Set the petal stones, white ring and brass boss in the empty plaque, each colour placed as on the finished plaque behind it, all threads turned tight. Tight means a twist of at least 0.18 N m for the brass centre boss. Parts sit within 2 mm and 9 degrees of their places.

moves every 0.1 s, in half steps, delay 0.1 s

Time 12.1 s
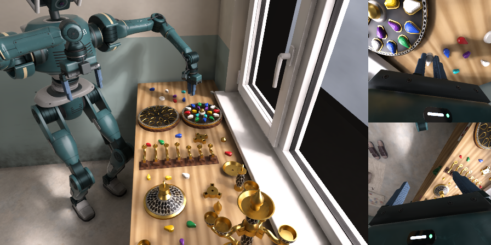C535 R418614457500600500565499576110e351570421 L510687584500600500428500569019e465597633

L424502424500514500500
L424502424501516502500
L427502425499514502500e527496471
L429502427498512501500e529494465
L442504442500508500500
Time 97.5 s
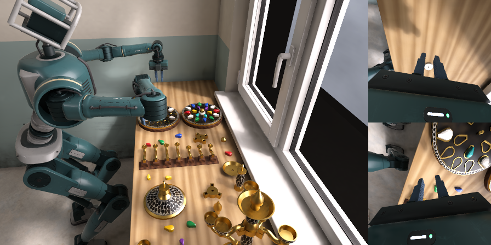C535 R460682503500600502572499570029e479614430 L465683623500600500600500502021e391636615

R518500381498532501500e472494371
R518500381498532501500e458496375
R517502379498534501500e444500375
R516502381498532501500
R517502379498532501500
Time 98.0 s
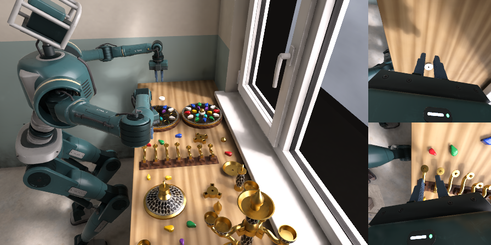C535 R465682470500600501590499544029e466614394 L465684623500600500600500502021e391636615

R518508381500530500500
R516520387500528500500
R510540410498520501500
R505554438498512501500
R504550463498506501500
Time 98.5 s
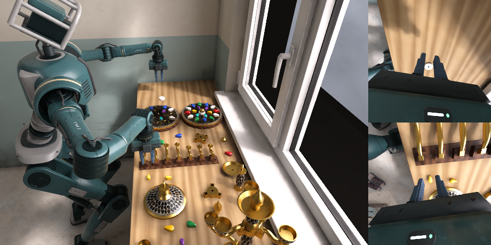C535 R469690443500600501597500524029e443618373 L465683623500600500600500502021e390636615

R502540479
R499526490
R498514494
R501506498
hold
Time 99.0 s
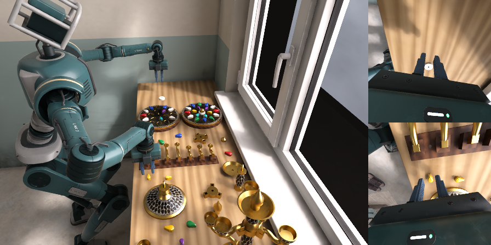C535 R469696440500600501597500523029e442619372 L465683623500600500600500502021e391636615

hold
hold
R500494500500508500500
R502492499500514500500
R505494495500512500500
R506498490499508498500
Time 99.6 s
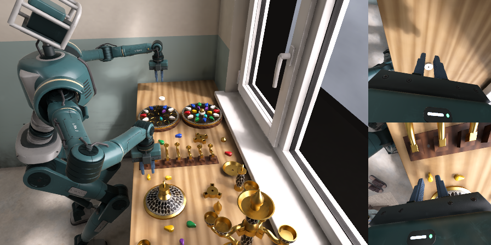C535 R469695440500600501599500516029e441619372 L465683623500600500600500502021e391636615

R502504491
R498506494
R499504498
R500502500
R500502500
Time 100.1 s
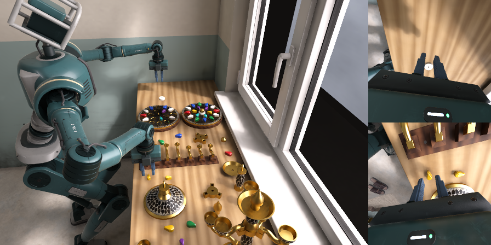C535 R470696438501600500599499514029e440619372 L465683623500600500600500502021e391636615

hold
hold
R499510498
R498518499502498501500
R498522499
R500518500500500500500
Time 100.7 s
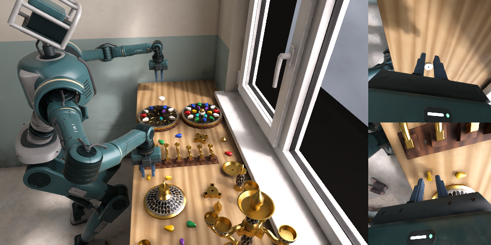C535 R469699438500600501599499515029e441619372 L465683623500600500600500502021e391636615

R500514500
R500508500
hold
hold
R500500500500500500479
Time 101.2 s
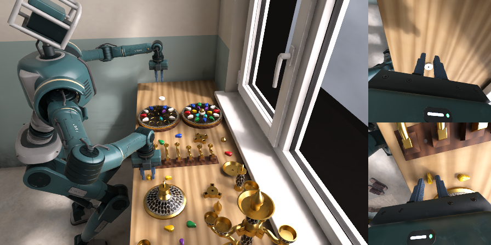C535 R469702438500600501599500515029e441620372 L465683623500600500600500502021e391636615

hold
hold
hold
hold
hold
R501490502
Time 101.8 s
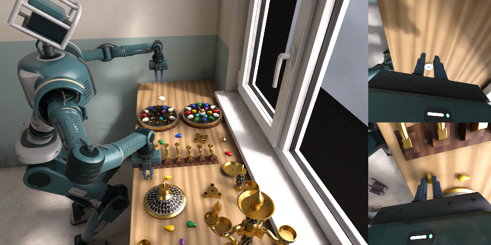C535 R469702438500600501599500515014e441620372 L465683623500600500600500502021e391636615

R501476502
R500456500
R499438502500498500500
R500424523500488500500
R503424549500480500500
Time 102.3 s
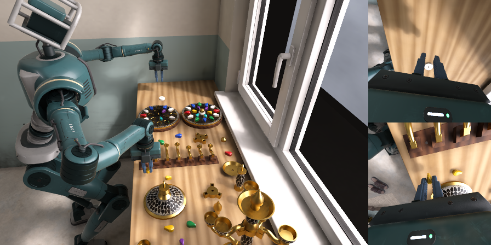C535 R469688440501600501598499518014e440618371 L465683623500600500600500502021e391636615

R506450579500470500500e576482549 Le500500500
R506480602500464500500e601480577
R508494614500460500500e604482595
R506500615501460502500
R506500617500460500500
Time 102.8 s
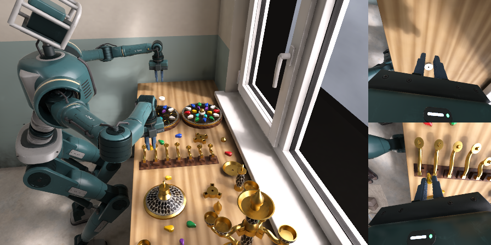C535 R471681467500600500587500550014e464614392 L465684623500600500600500502021e391636615

R506498617502460499500
R506500615502458499500
R506500615502458499500
R506500615500460500500e532498614
R506500617500460500500e522494614
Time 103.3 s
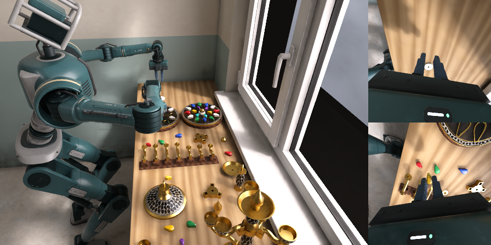C535 R472680499500600500561500579014e479613425 L465683623500600500600500502021e391636615

R508500614502460499500
R508500614502460499500
R506500615502460499500
R507502612502460499500
R511506605502466499500
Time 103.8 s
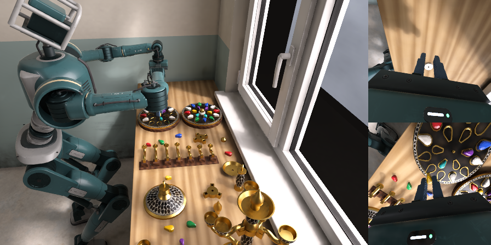C535 R473681531499600501527500596014e478615456 L465683623500600500600500502021e391636615

R516516593501474498500
R522532562501484498500
R525540530
R521536509500498500500
R515524500
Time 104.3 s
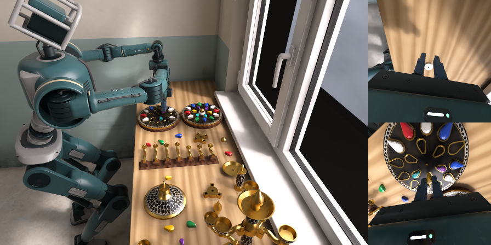C535 R478688546499600501513499599014e473621471 L465683623500600500600500502021e391636615

R508514498
hold
hold
R502500499
hold
hold
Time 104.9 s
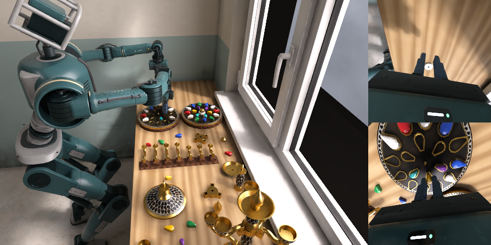C535 R479690545500600501513499599014e473622471 L465683623500600500600500502021e391636615

hold
R504508499
R507514496
R509518495
R510518497
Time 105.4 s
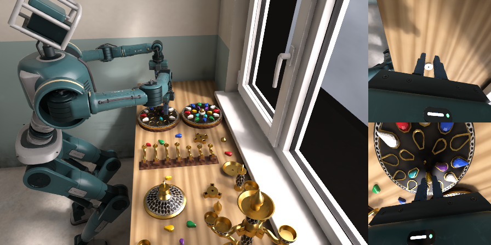C535 R480692545500600501513499599014e473623471 L465683623500600500600500502021e391636615

R506516498
R502510499502500499500
R502506499
R502506499
hold
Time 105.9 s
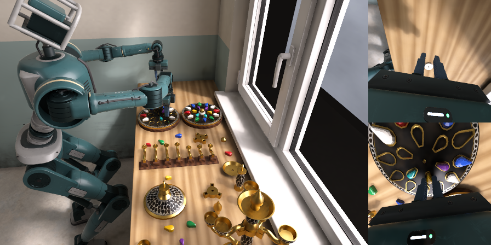C535 R481694545499600502513498599014e473624470 L465683623500600500600500502021e391636615

hold
R500498500
hold
hold
hold
R500498500500500500510
